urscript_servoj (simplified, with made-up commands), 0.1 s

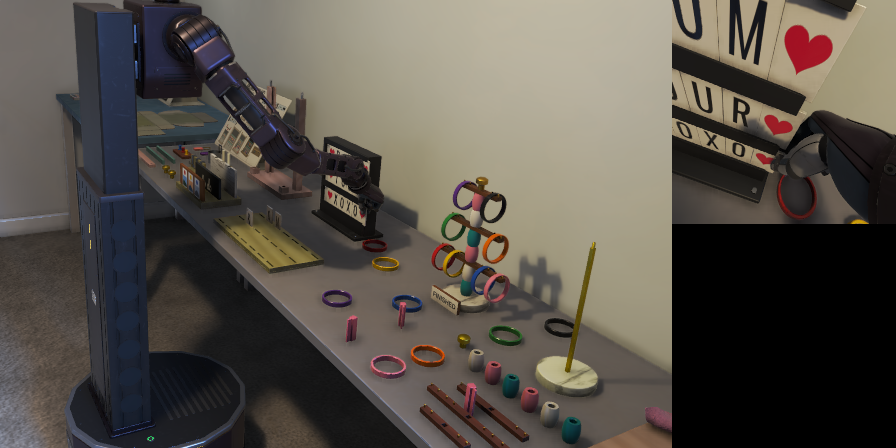R joints 31 29 -45 64 40 -32 37, 577 -167 80, 6 36 -93, 99 -13 1, 0, tips 12 31 105, 13 47 106, 5 37 55, -9 35 49, -18 34 45. Torso joints 784. Base. Camera -499 -1739 738, 49 80 -35, 86 -51 6
servoj([0.5421, 0.5140, -0.7882, 1.1124, 0.7064, -0.5501, 0.6466])
rq_move(255)
set_thumb([0.012, 0.031, 0.105])
set_index([0.013, 0.047, 0.106])
set_middle([0.005, 0.037, 0.055])
set_ring([-0.009, 0.035, 0.049])
set_little([-0.018, 0.034, 0.045])
set_torso([0.784])
set_base([0.000, 0.000, 0.0000])

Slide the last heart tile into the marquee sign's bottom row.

servoj([0.5444, 0.5293, -0.7928, 1.1060, 0.7388, -0.5397, 0.6231])
rq_move(219)
set_thumb([0.013, 0.024, 0.105])
set_index([0.012, 0.058, 0.106])
set_middle([0.005, 0.037, 0.060])
set_ring([-0.009, 0.034, 0.053])
set_little([-0.018, 0.034, 0.046])
set_base([0.000, 0.000, 0.0001])
